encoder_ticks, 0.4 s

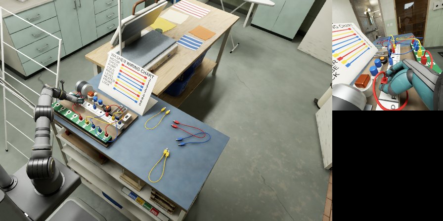R joints -40 60 14 57 110 -86 9, 569 278 982, 81 -5 -58, -14 -98 -10, 12, tips 12 25 104, 19 48 106, 4 51 104. Torso joints 574. Base. Camera -162 -684 2156, 62 29 -73, 53 -84 12
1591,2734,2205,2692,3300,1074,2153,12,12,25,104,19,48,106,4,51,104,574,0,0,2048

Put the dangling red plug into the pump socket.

1592,2742,2204,2676,3298,1075,2145,0,14,44,98,17,35,100,4,45,102,574,0,0,2048
